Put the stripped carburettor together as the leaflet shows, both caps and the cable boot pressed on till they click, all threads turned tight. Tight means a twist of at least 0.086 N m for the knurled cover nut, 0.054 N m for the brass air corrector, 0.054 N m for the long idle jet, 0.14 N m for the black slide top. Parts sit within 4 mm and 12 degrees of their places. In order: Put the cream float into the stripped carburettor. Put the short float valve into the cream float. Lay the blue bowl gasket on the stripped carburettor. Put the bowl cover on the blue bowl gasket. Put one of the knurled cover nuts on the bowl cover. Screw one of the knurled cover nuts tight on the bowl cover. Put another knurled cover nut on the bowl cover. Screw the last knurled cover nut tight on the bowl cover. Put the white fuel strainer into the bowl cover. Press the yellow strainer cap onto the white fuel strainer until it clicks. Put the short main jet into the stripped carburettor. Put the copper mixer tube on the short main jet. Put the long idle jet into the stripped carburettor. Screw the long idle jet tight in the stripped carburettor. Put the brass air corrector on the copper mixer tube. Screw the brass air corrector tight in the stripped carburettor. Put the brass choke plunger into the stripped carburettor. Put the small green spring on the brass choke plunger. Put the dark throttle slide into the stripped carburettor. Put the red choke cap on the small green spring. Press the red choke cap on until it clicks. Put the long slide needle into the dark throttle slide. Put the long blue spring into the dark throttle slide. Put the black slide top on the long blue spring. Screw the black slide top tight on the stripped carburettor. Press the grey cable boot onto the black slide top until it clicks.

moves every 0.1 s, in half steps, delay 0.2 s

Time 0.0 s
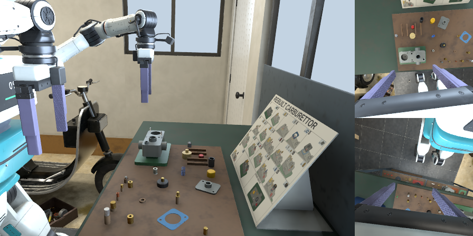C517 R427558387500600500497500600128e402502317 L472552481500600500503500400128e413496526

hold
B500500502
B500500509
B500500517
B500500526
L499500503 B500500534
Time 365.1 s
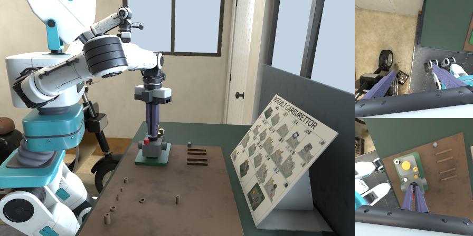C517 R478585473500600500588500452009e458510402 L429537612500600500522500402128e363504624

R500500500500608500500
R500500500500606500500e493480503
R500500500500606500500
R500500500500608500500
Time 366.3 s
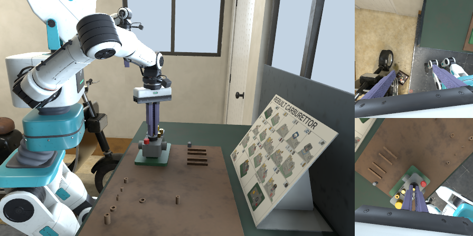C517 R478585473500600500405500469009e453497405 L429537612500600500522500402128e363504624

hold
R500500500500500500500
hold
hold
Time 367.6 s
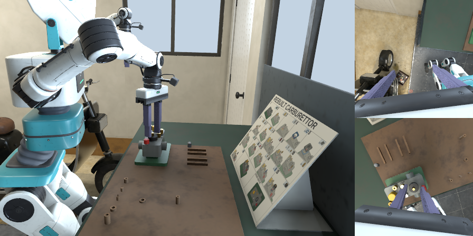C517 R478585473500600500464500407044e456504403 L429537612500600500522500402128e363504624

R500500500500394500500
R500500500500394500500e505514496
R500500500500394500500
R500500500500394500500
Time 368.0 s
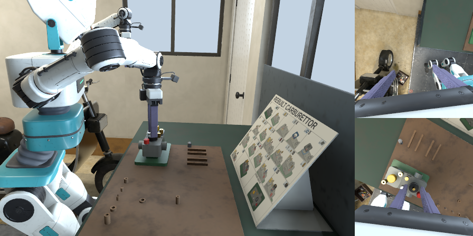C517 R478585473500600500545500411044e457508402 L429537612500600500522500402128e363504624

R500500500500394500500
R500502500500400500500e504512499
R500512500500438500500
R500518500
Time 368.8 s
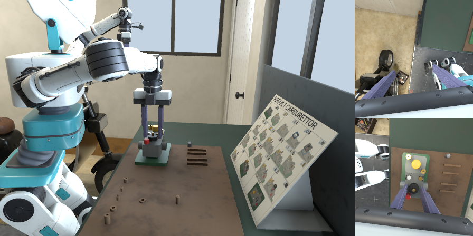C517 R478588473500600500599500489044e459513401 L429537612500600500522500402128e363504624

R500500500500500500460
R500500500500500500460
R500500500500500500464
R500500500500508500500
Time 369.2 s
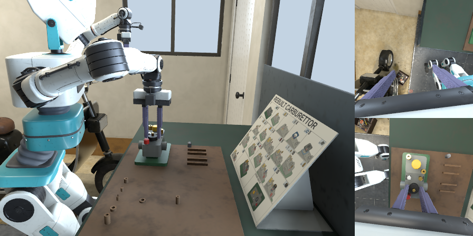C517 R478588473500600500599500489035e459513401 L429537612500600500522500402128e363504624

R500500500500546500500
R500500500500588500500
R500500500500604500500e495482504
R500500500500600500500
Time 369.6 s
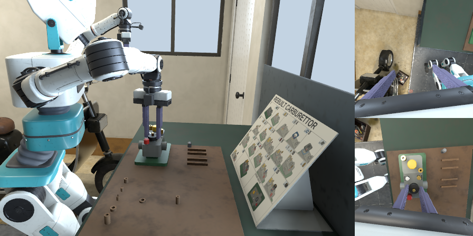C517 R478588473500600500590500456035e459512401 L429537612500600500522500402128e363504624

R500500500500564500500
hold
R500500500500506500500
hold
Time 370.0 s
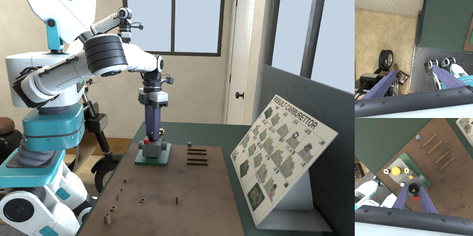C517 R478588473500600500560500420035e458509402 L429537612500600500522500402128e363504624

hold
hold
R500500500500500500510
R500500500500500500507
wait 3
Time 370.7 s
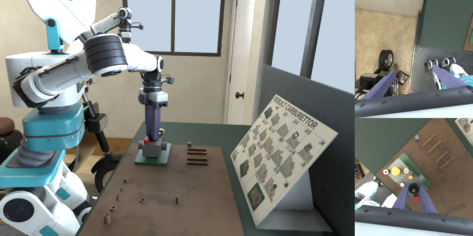C517 R478588473500600500559500419036e458509402 L429537612500600500522500402128e363504624

hold
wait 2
R500478500
R505458502500500500485
R523456521
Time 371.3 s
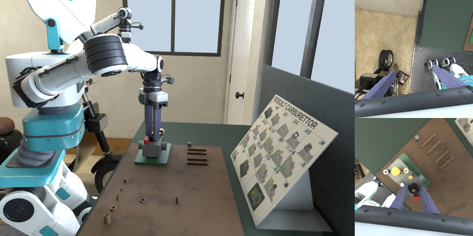C517 R478586473500600500559500419042e458509402 L429537612500600500522500402128e363504624

R546464540
R563486557e524490568
R572506564e529500579
R575522565
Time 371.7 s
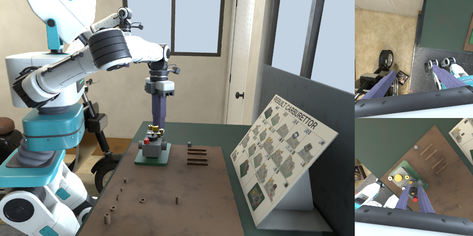C517 R487579481499600500559500419027e461506411 L429537612500600500522500402128e363504624

R574532563
R573544560
R567552557501498497500
R559562552
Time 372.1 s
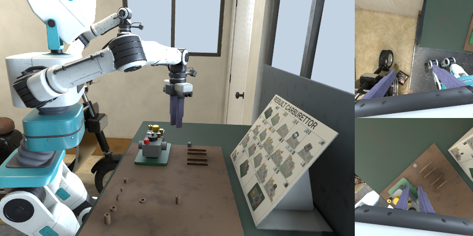C517 R503585495499600500559500419027e468512430 L429537612500600500522500402128e363504624

R551568542
R534562526
R515548511
R505526502
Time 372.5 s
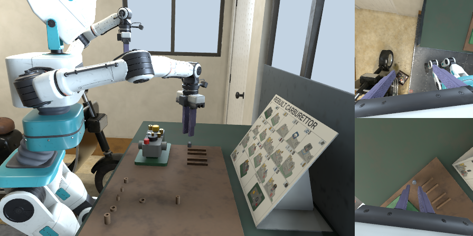C517 R514599505499600500560501420027e470522444 L429537612500600500522500402128e363504624

hold
hold
R500500500
R500502500
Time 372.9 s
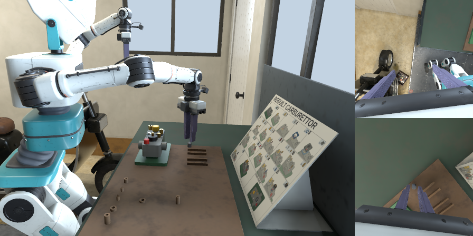C517 R514602505500600500560500420027e471524445 L429537612500600500522500402128e363504624

R500512500
R499524498
R498528501
R498522501
R500512500
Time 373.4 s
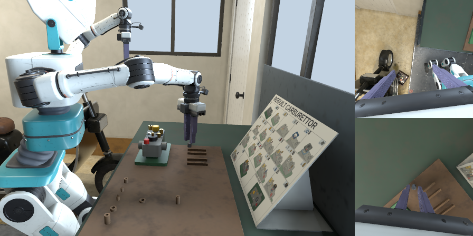C517 R514606505500600500560500420027e471526444 L429537612500600500522500402128e363504624

hold
hold
R500500500500500500495
hold
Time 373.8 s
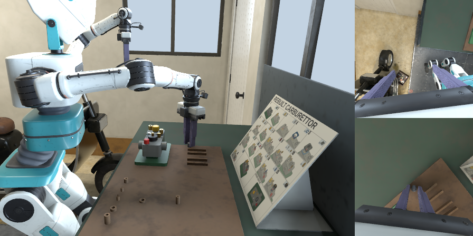C517 R514608505500600500560500420027e471526445 L429537612500600500522500402128e363504624

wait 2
R500500500500500500495
hold
R500500500500500500495
hold
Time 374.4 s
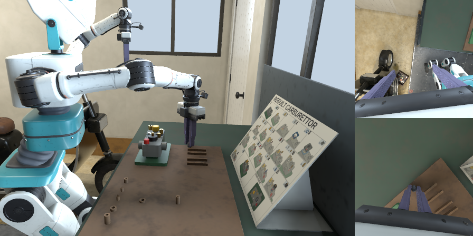C517 R514608505500600500560500420017e471526445 L429537612500600500522500402128e363504624

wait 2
R500488500500500500495
R497472499
R489450489
R477432479
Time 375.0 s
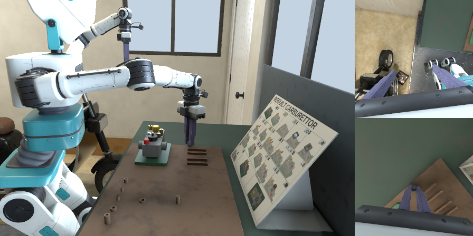C517 R514605505500600500560500420017e471525444 L429537612500600500522500402128e363504624

R458426465500502500500e489444444
R445434453e484444431
R438444445499502503500e479454424
R432452441499504503500
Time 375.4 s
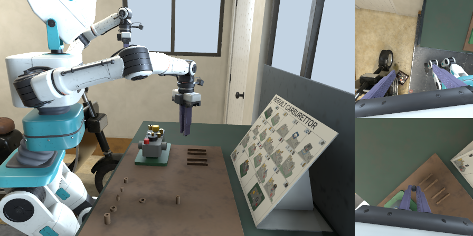C517 R506590497501600500559499419017e469513432 L429537612500600500522500402128e363504624

R429458440
R428464438499502503500
R428474436
R431484439499502503500
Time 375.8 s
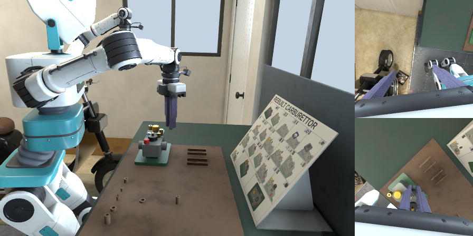C517 R490580484501600500557500418017e462506414 L429537612500600500522500402128e363504624

R448500454
R466512473
R484512487
Re497496499
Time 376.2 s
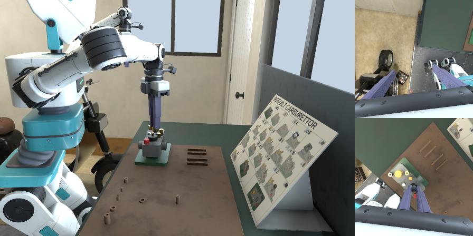C517 R478579474501600500557500418017e457506402 L429537612500600500522500402128e363504624

hold
hold
R500508500500500500490
R500514500
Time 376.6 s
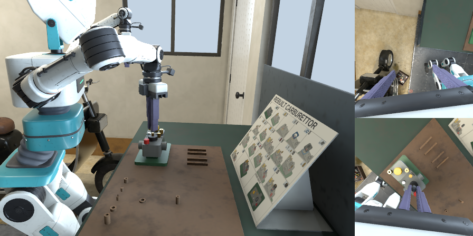C517 R478580473500600500557500418017e456506402 L429537612500600500522500402128e363504624

R500516500
R500514500
R500514500
hold
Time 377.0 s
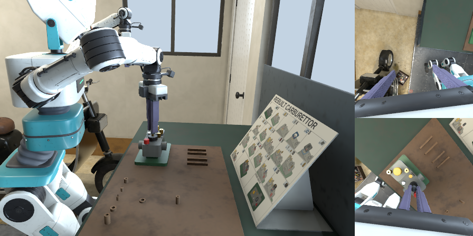C517 R478582473500600500557500418016e457507402 L428537612500600500522500402128e363504624

hold
R500506500
R500510500
R500516500
R500520500
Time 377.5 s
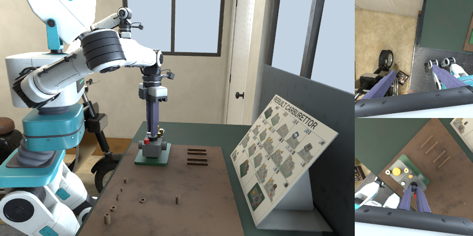C517 R478583473501600500557500418016e457507402 L429537612500600500522500402128e363504624

hold
hold
hold
R502510499
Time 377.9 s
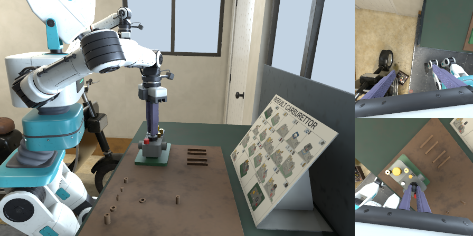C517 R478584473501600500557499418016e457508402 L428537612500600500522500402128e363504624

R502506499
R500500500
R500494500
hold
hold
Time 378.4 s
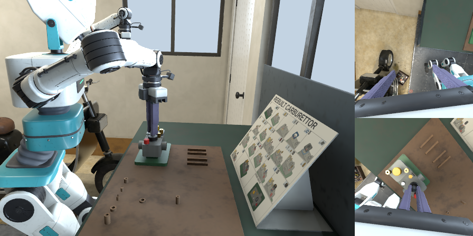C517 R478584473500600500557500418016e457508402 L429537612500600500522500402128e363504624

hold
R502496499
R502500499500500500510
R500500500500500500507
hold
R500500500
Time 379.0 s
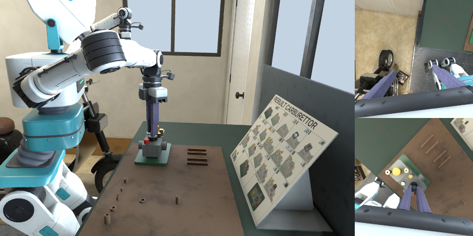C517 R478584473500600500557500418024e457508402 L429537612500600500522500402128e363504624

hold
hold
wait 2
R499480498
R500458494
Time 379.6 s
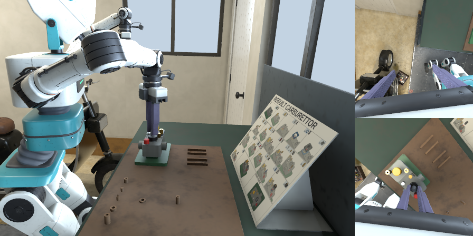C517 R478584473500600500557500418023e457508402 L429537612500600500522500402128e363504624

R496444474
R494440451500502500537e465486460
R491450433e458494448
R487466423
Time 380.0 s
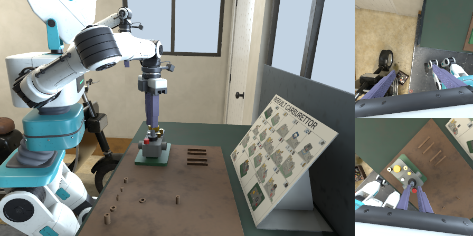C517 R477572468501600500556500417023e452505396 L429537612500600500522500402128e363504624

R488480421
R490488425
R492494441
R495496459
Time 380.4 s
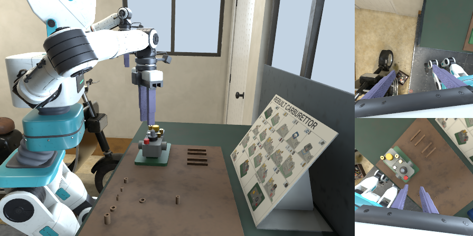C517 R475567451501600501556500417060e443509383 L429537612500600500522500402128e363504624

R498498479
hold
hold
hold
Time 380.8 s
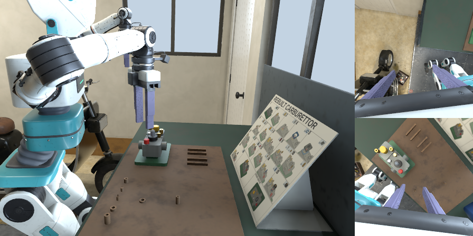C517 R474566445500600500556500417060e440512379 L429537612500600500522500402128e363504624

hold
hold
hold
hold
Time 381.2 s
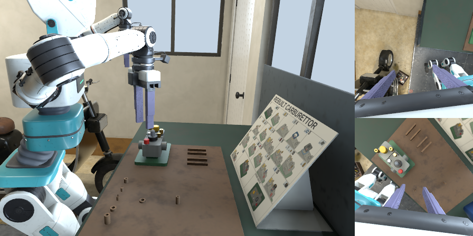C517 R474566445500600500556500417060e440512379 L429537612500600500522500402128e363504624

hold
hold
hold
hold
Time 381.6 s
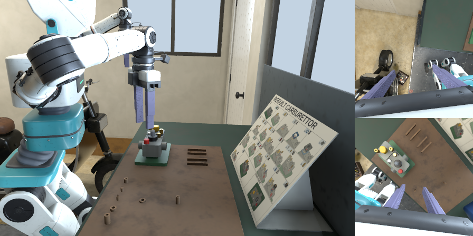C517 R474566445500600500556500417060e440512379 L429537612500600500522500402128e363504624

done
